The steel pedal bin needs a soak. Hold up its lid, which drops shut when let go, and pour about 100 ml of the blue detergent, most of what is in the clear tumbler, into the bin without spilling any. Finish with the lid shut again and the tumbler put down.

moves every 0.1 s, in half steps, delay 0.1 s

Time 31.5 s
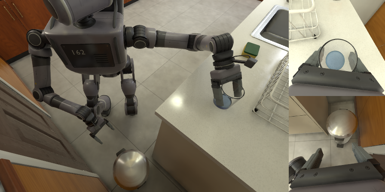C557 R445713318544584468441500419094e356666367 L587613323529571435409500459082e571616417

L500506500
hold
hold
hold
L500500500500500500500
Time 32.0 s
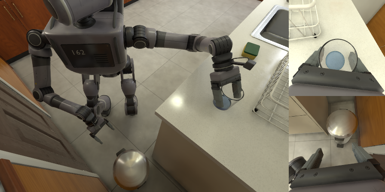C557 R445713318544584468441500419094e356666367 L587614323530570435409500458082e570617418

hold
hold
hold
hold
hold
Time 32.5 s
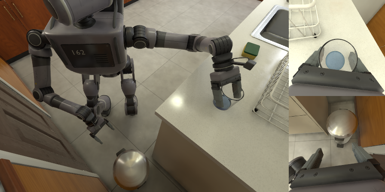C557 R445713318544584468441500419094e356666367 L587614323530570436409500458082e571617417

hold
hold
L500498500500500500512
L500500500
hold
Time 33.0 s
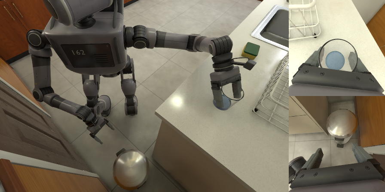C557 R445713318544584468441500419094e356666367 L587614323529571436409500458082e571617417

hold
hold
L498496504
L496490511
L490476522
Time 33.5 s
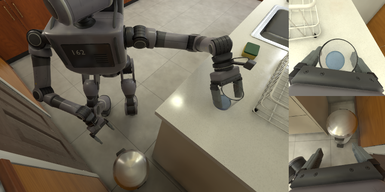C557 R445713318544584468441500419094e356666367 L587614323530570436409500458094e570617418

L484458533
L481448541
L480440544501500499500
L480440544
L482444543
